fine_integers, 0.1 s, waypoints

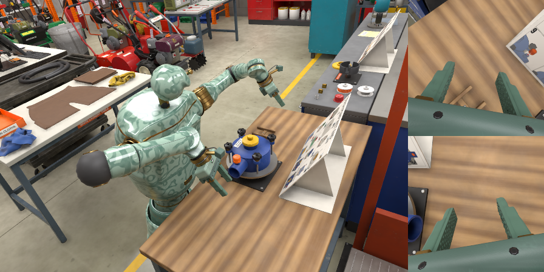R 464 -127 1020, 50 16 -85, 31 -95 1, 58. L 405 472 1026, 42 31 -85, 62 -78 2, 60. Base. Camera 879 -692 1717, -53 63 -57, 81 57 -13
46356,-12717,102036,-29148,-4637,-8187,5826,40469,47154,102579,-27140,-9549,-7697,6013,0,0,0

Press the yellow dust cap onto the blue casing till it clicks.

46400,-12795,101937,-29158,-4633,-8189,5826,40297,48383,102446,-26958,-9743,-7722,6013,-6,-56,2
